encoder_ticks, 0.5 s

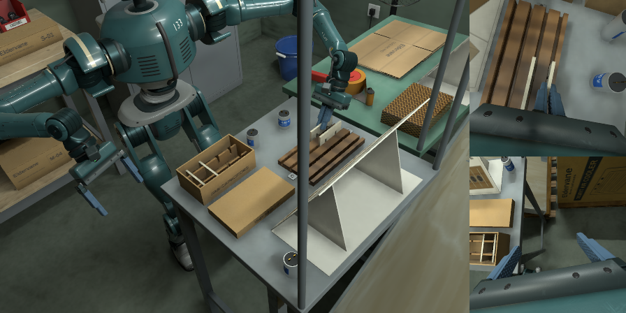R joints 76 86 -67 124 -96 69 21, 435 -334 181, 48 17 -86, 31 -95 -1, 110. L joints 84 67 -99 90 -66 64 -71, 473 316 47, 5 -46 -89, -99 -10 0, 5. Torso joints 397. Base. Camera 1169 -436 890, -63 37 -69, 59 80 -11
2909,3027,1285,3461,955,2833,2290,110,3007,2813,925,3070,1301,2780,1245,5,397,0,0,2048

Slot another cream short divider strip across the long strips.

2906,3028,1282,3462,951,2827,2291,110,3109,2837,954,3148,1290,2853,1399,0,399,0,0,2048
